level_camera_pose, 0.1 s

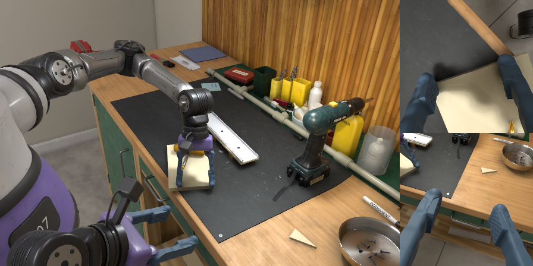R -43 442 386, 63 46 63, 63 17 -76, 56. L -13 621 710, 0 94 -34, -100 0 0, 70. Camera 1513, 0 55 83, 100 0 0
R489610346563546563563517424056 L497655427500594466400500500070

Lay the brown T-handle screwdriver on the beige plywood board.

R489610346562547563563517424056 L497652427500594466400500500085
